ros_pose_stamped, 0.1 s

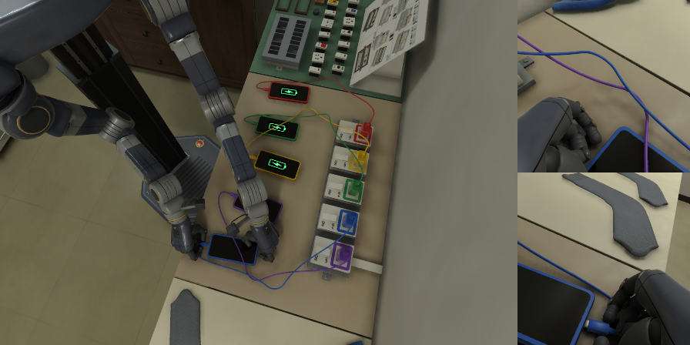R 476 -169 -4, 34 21 -92, 51 -86 0, 7, tips 18 31 105, 18 62 106, 6 44 73, -10 40 65, -21 39 58. L 611 -79 4, -14 -43 -89, -99 -1 16, 22, tips 16 -21 106, 17 -72 108, 6 -44 74, -10 -40 66, -21 -39 59. Base. Camera 708 -115 920, -26 25 -93, 75 66 -4
right_pose: {position: {x: 0.4757, y: -0.1686, z: -0.0045}, orientation: {x: -0.943, y: -0.261, z: -0.197, w: 0.057}}
right_gripper: {position: 0.0067}
right_thumb: {thumb_x: 0.0178, thumb_y: 0.0310, thumb_z: 0.1052}
right_index: {index_x: 0.0182, index_y: 0.0618, index_z: 0.1063}
right_middle: {middle_x: 0.0065, middle_y: 0.0435, middle_z: 0.0728}
right_ring: {ring_x: -0.0099, ring_y: 0.0405, ring_z: 0.0646}
right_little: {little_x: -0.0213, little_y: 0.0390, little_z: 0.0582}
left_pose: {position: {x: 0.6112, y: -0.0785, z: 0.0038}, orientation: {x: 0.705, y: -0.669, z: 0.102, w: 0.211}}
left_gripper: {position: 0.0217}
left_thumb: {thumb_x: 0.0157, thumb_y: -0.0211, thumb_z: 0.1057}
left_index: {index_x: 0.0166, index_y: -0.0717, index_z: 0.1079}
left_middle: {middle_x: 0.0064, middle_y: -0.0438, middle_z: 0.0740}
left_ring: {ring_x: -0.0096, ring_y: -0.0398, ring_z: 0.0656}
left_little: {little_x: -0.0212, little_y: -0.0391, little_z: 0.0594}
base: {forward: 0.0000, left: 0.0000, turn_left: 0.000}

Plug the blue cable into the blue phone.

right_pose: {position: {x: 0.4735, y: -0.1690, z: -0.0050}, orientation: {x: -0.943, y: -0.261, z: -0.197, w: 0.057}}
right_gripper: {position: 0.0002}
right_thumb: {thumb_x: 0.0168, thumb_y: 0.0290, thumb_z: 0.1062}
right_index: {index_x: 0.0172, index_y: 0.0648, index_z: 0.1073}
right_middle: {middle_x: 0.0065, middle_y: 0.0435, middle_z: 0.0748}
right_ring: {ring_x: -0.0099, ring_y: 0.0404, ring_z: 0.0656}
right_little: {little_x: -0.0213, little_y: 0.0391, little_z: 0.0592}
left_pose: {position: {x: 0.6089, y: -0.0758, z: -0.0098}, orientation: {x: 0.705, y: -0.670, z: 0.097, w: 0.210}}
left_gripper: {position: 0.0203}
left_thumb: {thumb_x: 0.0106, thumb_y: -0.0227, thumb_z: 0.1079}
left_index: {index_x: 0.0165, index_y: -0.0716, index_z: 0.1079}
left_middle: {middle_x: 0.0064, middle_y: -0.0439, middle_z: 0.0741}
left_ring: {ring_x: -0.0097, ring_y: -0.0398, ring_z: 0.0653}
left_little: {little_x: -0.0206, little_y: -0.0385, little_z: 0.0594}
